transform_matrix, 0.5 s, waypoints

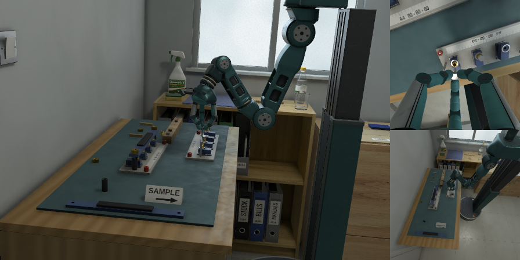R 411 80 985, 1 -1 -100, -73 -68 0, 10, tips 0 -13 151, 12 7 151, -12 7 151. Base. Camera 275 1634 1409, 10 -96 -27, -99 -12 5
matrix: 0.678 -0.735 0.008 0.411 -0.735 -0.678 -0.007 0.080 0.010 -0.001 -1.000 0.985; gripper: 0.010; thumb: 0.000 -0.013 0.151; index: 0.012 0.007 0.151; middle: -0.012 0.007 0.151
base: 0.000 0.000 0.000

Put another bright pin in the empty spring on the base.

matrix: 0.685 -0.729 0.003 0.409 -0.729 -0.685 0.002 0.083 0.001 -0.004 -1.000 0.981; gripper: 0.000; thumb: 0.000 -0.004 0.147; index: 0.000 0.000 0.144; middle: 0.000 0.000 0.144
